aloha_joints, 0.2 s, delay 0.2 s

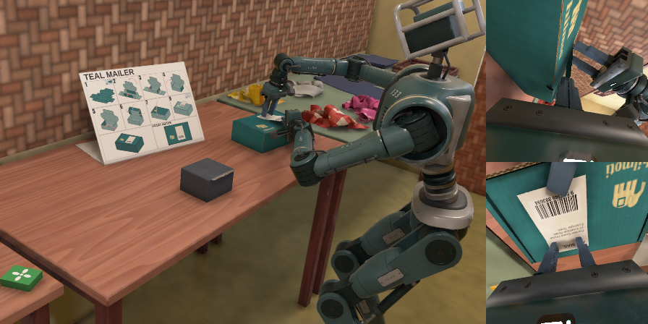R joints 87 44 -85 82 -101 86 -119, 574 -275 96, 18 -5 -98, 39 92 3, 35. L joints 57 6 -83 87 -7 -23 -19, 493 -226 98, 52 -84 -14, 16 -7 98, 0. Torso joints 324. Base. Camera 133 1566 723, 25 -88 -41, -94 -31 10
[0.993, 0.103, -1.446, 1.525, -0.129, -0.393, -0.325, 0.00, 1.513, 0.774, -1.476, 1.431, -1.771, 1.501, -2.085, 0.32, 0.324, 0.000, 0.000, 0.000]

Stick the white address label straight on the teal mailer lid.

[0.994, 0.130, -1.450, 1.595, -0.121, -0.436, -0.328, 0.14, 1.495, 0.770, -1.480, 1.421, -1.776, 1.483, -2.088, 0.32, 0.324, 0.000, 0.000, 0.000]
